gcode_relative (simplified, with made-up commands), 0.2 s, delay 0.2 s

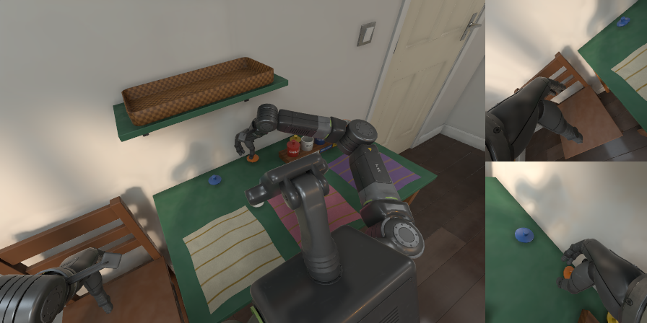R 665 -103 854, 0 0 -100, 96 28 0, 36, tips 15 22 125, 24 72 126, 7 72 126, -10 40 66, -22 39 60. L 384 412 923, 0 0 -100, -100 0 0, 96, tips 15 12 123, 21 -106 124, 4 -106 125, -13 -107 122, -28 -104 102. Base. Camera 46 190 1416, 69 -30 -66, -48 -87 -10

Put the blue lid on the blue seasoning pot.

T1 G91 G1 X7.2 Y35.7 Z-6.0 A0.0 B-0.1 C1.3 S35.8
